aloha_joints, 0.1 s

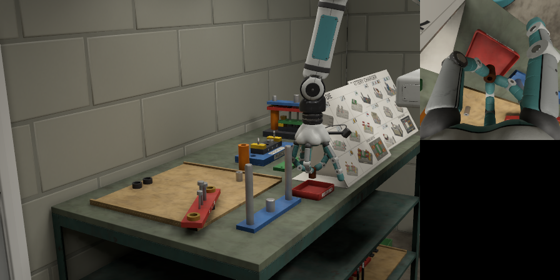R joints -28 42 125 2 13 -38, 407 188 68, -1 0 -100, 43 90 0, 16, tips 0 -16 131, 90 -29 145, 9 13 131, -10 13 132, -89 -29 145. Torso joints 863. Base. Camera -247 1588 544, 58 -78 -23, -81 -58 -4
[-0.489, 0.735, 2.183, 0.034, 0.225, -0.669, 0.10, 0.000, -0.016, 0.131, 0.090, -0.029, 0.145, 0.009, 0.013, 0.131, -0.010, 0.013, 0.132, -0.089, -0.029, 0.145, 0.863, 0.000, 0.000, 0.000]

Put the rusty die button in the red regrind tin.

[-0.489, 0.741, 2.181, 0.034, 0.220, -0.669, 0.01, 0.000, 0.002, 0.116, 0.090, -0.029, 0.145, 0.000, -0.001, 0.119, 0.001, -0.004, 0.115, -0.089, -0.029, 0.145, 0.863, 0.000, 0.000, 0.000]
